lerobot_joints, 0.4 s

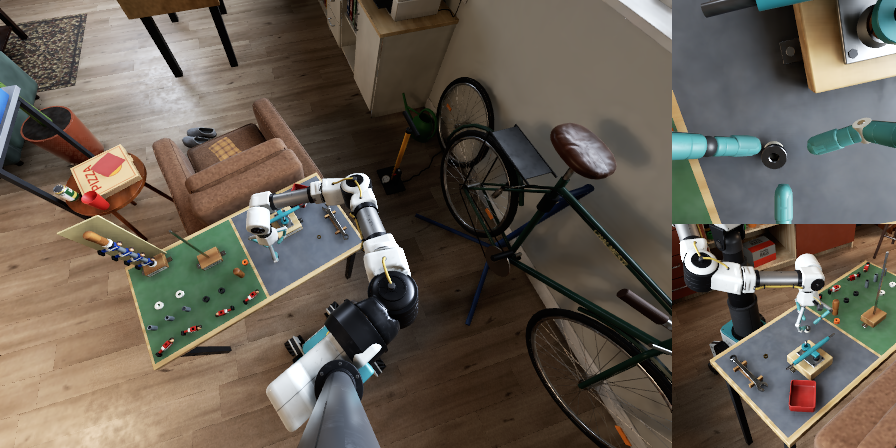R joints 70 32 -91 86 -107 77 16, 510 -76 47, 0 1 -100, -76 -65 -1, 44, tips 0 -28 167, 25 14 167, -25 14 167. Torso joints 403. Camera 37 -44 1166, 33 -26 -91, -63 -78 0
{"j1.pos": 69.7, "j2.pos": 32.5, "j3.pos": -90.6, "j4.pos": 86.3, "j5.pos": -107.4, "j6.pos": 76.8, "j7.pos": 15.7, "grip.pos": 25, "thumb_x.pos": 0.0, "thumb_y.pos": -28.0, "thumb_z.pos": 167.3, "index_x.pos": 24.6, "index_y.pos": 14.1, "index_z.pos": 167.0, "middle_x.pos": -24.6, "middle_y.pos": 13.7, "middle_z.pos": 167.1, "t1.pos": 402.9}

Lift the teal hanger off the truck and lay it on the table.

{"j1.pos": 74.1, "j2.pos": 37.7, "j3.pos": -83.8, "j4.pos": 80.1, "j5.pos": -102.4, "j6.pos": 83.6, "j7.pos": 43.2, "grip.pos": 25, "thumb_x.pos": 0.0, "thumb_y.pos": -28.2, "thumb_z.pos": 167.3, "index_x.pos": 24.6, "index_y.pos": 14.2, "index_z.pos": 166.9, "middle_x.pos": -24.7, "middle_y.pos": 13.7, "middle_z.pos": 167.1, "t1.pos": 402.8}
